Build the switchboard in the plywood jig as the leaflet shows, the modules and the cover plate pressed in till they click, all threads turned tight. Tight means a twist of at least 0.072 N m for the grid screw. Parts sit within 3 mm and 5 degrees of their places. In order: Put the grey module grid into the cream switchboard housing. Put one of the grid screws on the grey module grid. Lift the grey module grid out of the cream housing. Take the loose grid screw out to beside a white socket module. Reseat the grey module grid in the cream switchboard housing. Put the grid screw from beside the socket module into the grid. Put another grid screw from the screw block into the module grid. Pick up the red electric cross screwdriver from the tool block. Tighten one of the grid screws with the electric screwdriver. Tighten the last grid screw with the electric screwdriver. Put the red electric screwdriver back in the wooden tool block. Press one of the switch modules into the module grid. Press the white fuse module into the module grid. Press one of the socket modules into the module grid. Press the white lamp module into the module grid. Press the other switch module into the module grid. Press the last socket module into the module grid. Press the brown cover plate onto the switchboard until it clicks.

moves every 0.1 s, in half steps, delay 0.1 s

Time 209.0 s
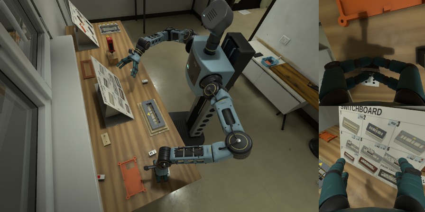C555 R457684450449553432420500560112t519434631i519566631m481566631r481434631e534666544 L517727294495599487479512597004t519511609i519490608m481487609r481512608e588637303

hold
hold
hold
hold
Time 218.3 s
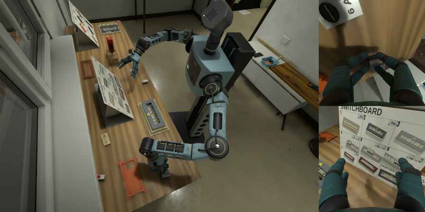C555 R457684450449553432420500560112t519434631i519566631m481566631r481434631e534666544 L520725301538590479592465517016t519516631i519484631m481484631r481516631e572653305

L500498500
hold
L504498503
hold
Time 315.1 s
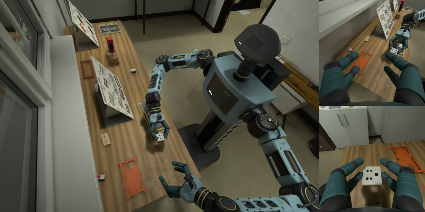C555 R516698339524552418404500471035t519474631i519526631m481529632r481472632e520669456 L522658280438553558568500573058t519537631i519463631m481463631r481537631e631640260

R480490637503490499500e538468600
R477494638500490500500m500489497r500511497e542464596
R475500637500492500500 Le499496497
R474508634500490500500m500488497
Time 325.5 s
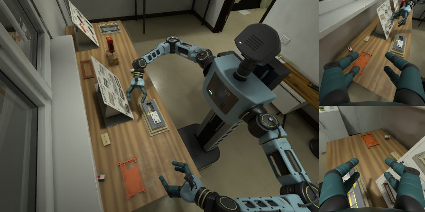C555 R479684386496554416400500504057t519463631i519537631m481538631r481462631e535653487 L523658280438554557568500574058t519537631i519463631m481463631r481537631e632640259

B508512542
B510516553
B512519562
B514521569
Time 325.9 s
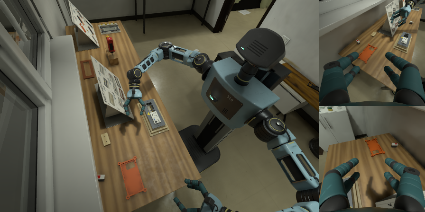C555 R479684359508554416400500490057t519463631i519537631m481538631r481462631e523653471 L537658260430554548557500582058t519537631i519463631m481463631r481537631e646640256

B514522572
B514522571
B513520568
B512518562
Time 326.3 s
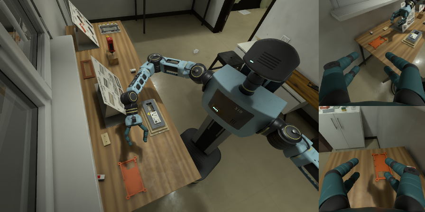C555 R488684318526554420405500469057t519463631i519537631m481538631r481462631e506653437 L566659234422554532537500593058t519537631i519463631m481463631r481537631e672640254

B511516552
B508512540
B505508527
B503504513
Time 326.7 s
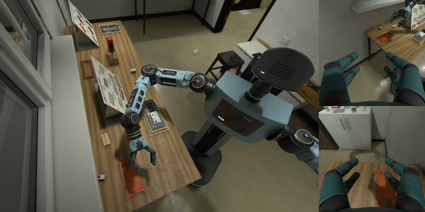C555 R499684292538554425410500455057t519463631i519537631m481538631r481462631e498653410 L588659221418553520524500597058t519537631i519463631m481463631r481537631e692640256

hold
hold
hold
hold
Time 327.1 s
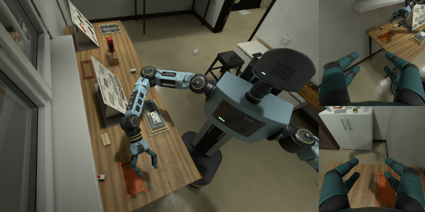C555 R499684291539554425411500454057t519463631i519537631m481538631r481462631e497653406 L590658220418554519522500597058t519537631i519463631m481463631r481537631e695640257

hold
R517514519496508498500t500498500i500502500m500501500r500499500
R529530538490516497500
R529546558486526495500i500502500
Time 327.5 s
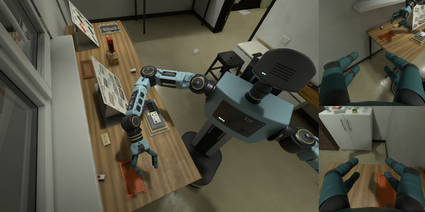C555 R500685292537553424410500456059t519463631i519537631m481538631r481462631e498653407 L590659220418554519522500597058t519537631i519463631m481463631r481537631e695640257

R514556567484534495500m500501500
R477566558484540495500
R442574542485542497500
R413574521489542498500
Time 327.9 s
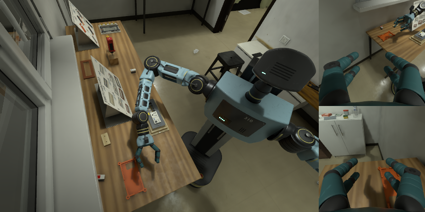C555 R501694301523544413403499474061t519461631i519538631m481538631r481462631e502645419 L590658220418553519522500597058t519537631i519463631m481463631r481537631e695640257

R401572505492540499500
R391564493494536499500e501568482
R387558483496534501500e503582475
R381548475497530500500e502582463
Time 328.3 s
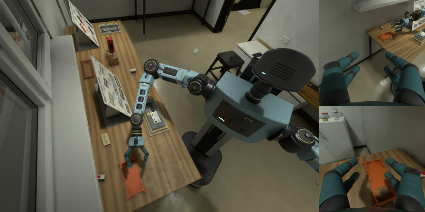C555 R484705301504539408400500495061t519461631i519539631m481539631r481462631e502650419 L590658220418554519522500597058t519537631i519463631m481463631r481537631e695640257

R377542471500528500500e498572451
R375532465504524499500e490556434
R374524460507520500500e485544421
R376514459510516500500e479528410
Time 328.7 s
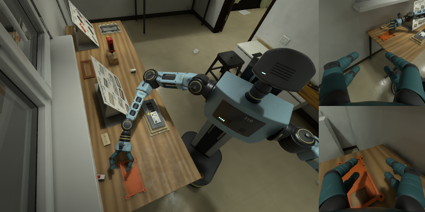C555 R463712296491540409400500510061t519461631i519539631m481539631r481462631e502662411 L590658220418554519522500597058t519537631i519463631m481463631r481537631e695640257

R378506459512512499500
R395500465512510499500
R415498472510508500500
R447496480
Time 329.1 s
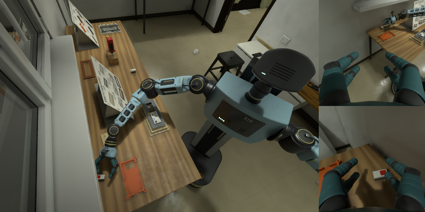C555 R444714290486545412401500516061t519461631i519539631m481539631r481462631e499667397 L590658220418554519522500597058t519537631i519463631m481463631r481537631e695640257

hold
R492496496503502500500
hold
R500498500
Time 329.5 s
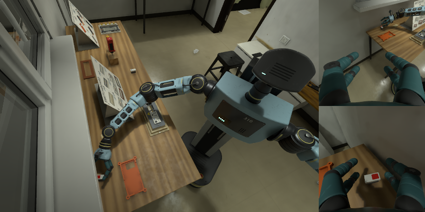C555 R439714288485547413402500517061t519461631i519539631m481539631r481462631e498667390 L590658220418554519522500597058t519537631i519463631m481463631r481537631e695640257

hold
hold
hold
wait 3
R500516497
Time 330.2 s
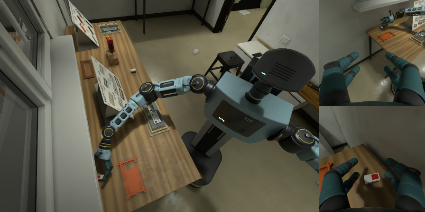C555 R439714288484547413402500518061t519461631i519539631m481539631r481462631e498667390 L590658220418554519522500597058t519537631i519463631m481463631r481537631e695640257

R501532494
R501542494500502500500
R502542496
R502530499
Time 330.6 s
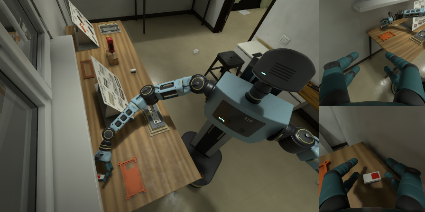C555 R438719287484547413402500518061t519461631i519539631m481539631r481462631e499669387 L590658220418554519522500597058t519537631i519463631m481463631r481537631e695640257

hold
hold
hold
hold
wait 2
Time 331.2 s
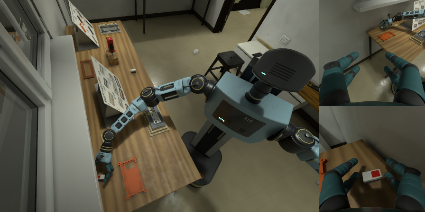C555 R439722287484547413402500518061t519461631i519539631m481539631r481462631e500672385 L590658220418554519522500597058t519537631i519463631m481463631r481537631e695640257

hold
Rt500512500i500488500m500488500r500512500
hold
Rt500508500i500492500m500492500r500508500
Rt500509498i500485497m500485497r500515497
Rt500519494i500470489m500468489r500532489
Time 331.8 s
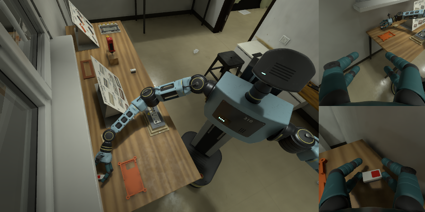C555 R438722287484547413402500518041t519472631i519529631m481530631r481470631e500671385 L590658220418554519522500597058t519537631i519463631m481463631r481537631e695640257

Rt500530487i500456476m500454476r500546476
Rt500522490i500467481m500457478r500543478
Rt500485505i500521507m500498500r500502500
Ri500526510
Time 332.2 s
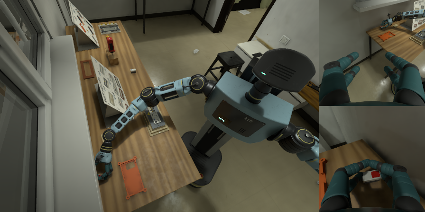C555 R438722287484547413402500518000t519491624i519501621m481527631r481472631e500671385 L590658220418554519522500597058t519537631i519463631m481463631r481537631e695640257

Rt500484506r500503500
Ri500513504m500496500r500505500
Rm500495500r500506500
R501490502r500507499
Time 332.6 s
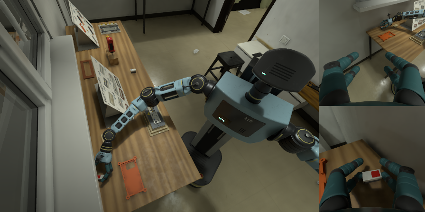C555 R439722287484547413402500518035t519474631i519525631m481529631r481470632e500671385 L590658220418554519522500597058t519537631i519463631m481463631r481537631e695640257

R501476502m500494499r500507499
R509454506500498500500m500493499r500508499
R523436510m500492499r500508499
R549430521497494500500m500491499r500509499
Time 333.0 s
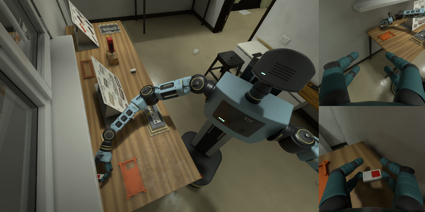C555 R439718287484547413402500518036t519474631i519526631m481529632r481471632e499670387 L590658220418554519522500597058t519537631i519463631m481463631r481537631e695640257

R580442532497488500500m500491498r500509498e496454586
R606454543494484499500m500490498e502450594
R619462547494482499500r500510498e509448594
R625464548496482498500m500490498r500511498
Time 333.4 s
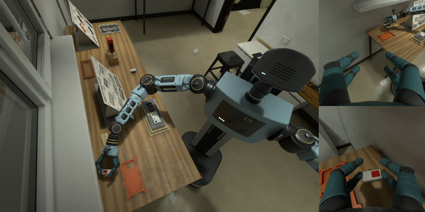C555 R452709292488546412401500513036t519474631i519526631m481529632r481471632e498662400 L590658220418553519522500597058t519537631i519463631m481463631r481537631e695640257

R626464547497480500500m500489497r500511497
R625458548497478500500r500512497
R620452549499474498500m500488497
R615440548499468498500r500513497
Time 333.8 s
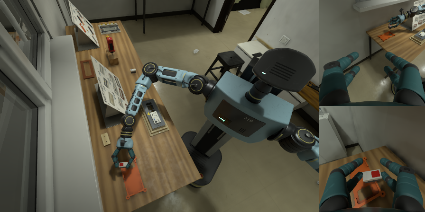C555 R472702300497544410400499503036t519474631i519526631m481529631r481471632e501652414 L590658220418553519522500597058t519537631i519463631m481463631r481537631e695640257

R606430547502464499500m500487497
R594418544503460500500r500514497
R575404539506456501500r500514496
R558390533506454501500m500486497
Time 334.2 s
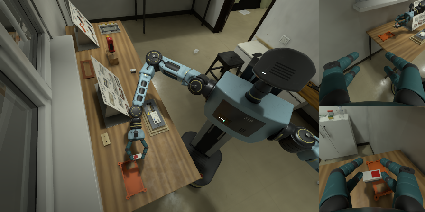C555 R489691307514545412401499484036t519474631i519526631m481528631r481471632e504638423 L590658220418553519522500597058t519537631i519463631m481463631r481537631e695640257

R543380527506454501500r500515496
R527372519506452501500m500485496
R510370510503452500500r500516496
R496374501500452500500m500484496
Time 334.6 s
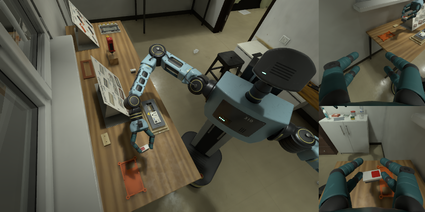C555 R496671311535548420408500460036t519474631i519526631m481528631r481472631e506630425 L590658220418553519522500597058t519537631i519463631m481463631r481537631e695640257

R487378493499454498500
R486392488498460497500m500484496r500517496e452610404
R491410484498468497500m500483496r500517495
R499436483499476498500r500518495
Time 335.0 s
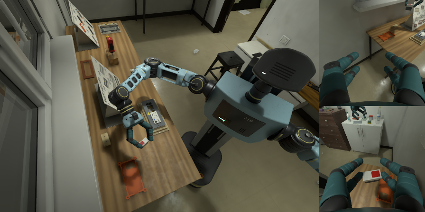C555 R495653310554548431421500439036t519474631i519526631m481528631r481472631e500644416 L590658220418554519522500597058t519537631i519463631m481463631r481537631e695640257

R504460489m500482496
Rr500519495
Rm500481495
hold
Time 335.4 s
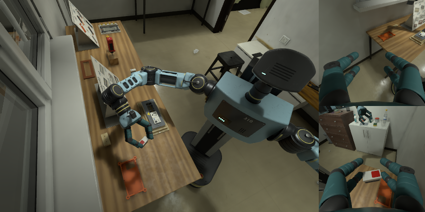C555 R495646309560548435426500432036t519474631i519526631m481528631r481472631e497650406 L590658220418554519522500597058t519537631i519463631m481463631r481537631e695640257

Rr500520495
Rm500480495
Rr500521494 B498496499
Rm500480494 B496490497
Rm500479494 B493483495
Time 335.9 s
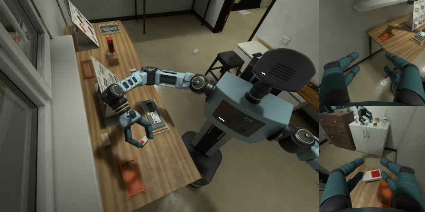C555 R495646309560547435426500432036t519474631i519526631m481528631r481472631e496650407 L590659220418553519522500597058t519537631i519463631m481463631r481537631e694640257

Rr500522494 B490476493
B486469491
Rm500478494 B484463489
Rr500523493 B482457487
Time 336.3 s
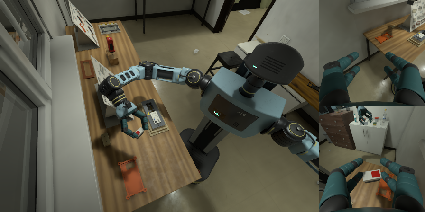C555 R489646321558547434425500434036t519474631i519526631m481528631r481472631e492650419 L581659230418553521524500597058t519537631i519463631m481463631r481537631e687640265

Rm500477493 B479452486
B477448485
Rr500524493 B475444483
Rm500476493 B474440482
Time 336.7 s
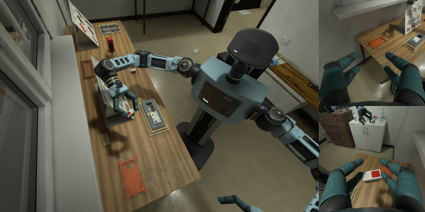C555 R476646346555547432422500437036t519474631i519526631m481528631r481472631e484650444 L565659252419553524529500596058t519537631i519463631m481463631r481537631e672640282

Rr500524492 B473438482
Rm500476492r500525492 B472437481
Rm500475492 B471436480
B472435481
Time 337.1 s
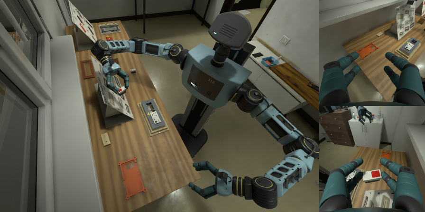C555 R461646381551547428419500442036t519474631i519526631m481528631r481472631e475650478 L545658282421554529534500594058t519537631i519463631m481463631r481537631e654640306

Rr500526492 B472436481
Rm500474492 B473438482
Rr500526491 B474440482
Rm500474491r500527491 B475443483
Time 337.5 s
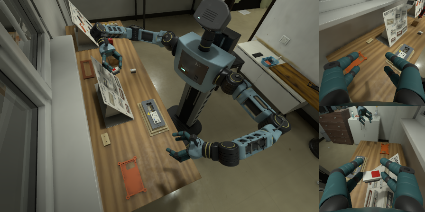C555 R448646418547547426415500447036t519474631i519526631m481528631r481472631e467650513 L525658314422554533539500592058t519537631i519463631m481463631r481537631e636640331

B476447484
Rm500473491 B479452486
Rr500528491 B481457487
B484462489
